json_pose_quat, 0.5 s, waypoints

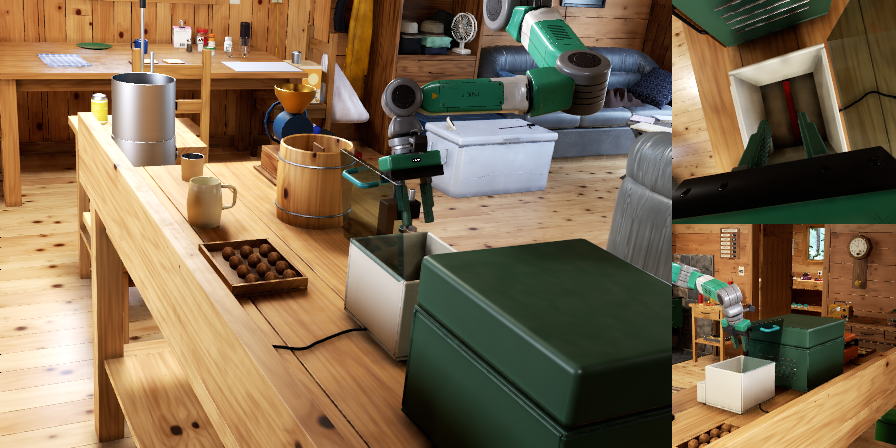R 64 -500 237, 36 -15 -92, -53 -85 -7, 36. Base. Camera 709 -1831 751, -49 80 -34, 83 55 8
{"arm": {"position": [0.064, -0.500, 0.237], "rotation": [0.022, 0.941, -0.276, 0.195], "gripper": 0.036}, "base": [0.000, 0.000, 0.000]}

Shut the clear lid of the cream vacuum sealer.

{"arm": {"position": [0.010, -0.528, 0.368], "rotation": [-0.043, 0.916, -0.292, 0.270], "gripper": 0.026}}
